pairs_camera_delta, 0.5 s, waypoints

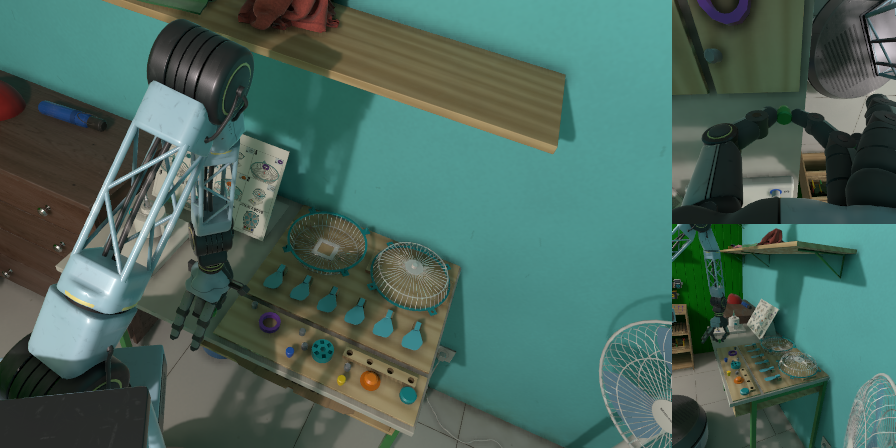R -325 223 1243, -16 71 68, -43 57 -70, 15, tips 0 -20 175, 30 111 168, 0 18 177, -30 111 168. Camera 1151, 14 -69 -71

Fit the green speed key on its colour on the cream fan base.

position x=-112 y=-64 z=+17 rotation rx=+0.1 ry=-0.4 rz=-0.7 grip=-15 thumb thumb_x=+0 thumb_y=+18 thumb_z=-7 index index_x=+0 index_y=-11 index_z=+7 middle middle_x=+0 middle_y=-27 middle_z=-12 ring ring_x=+0 ring_y=-11 ring_z=+7
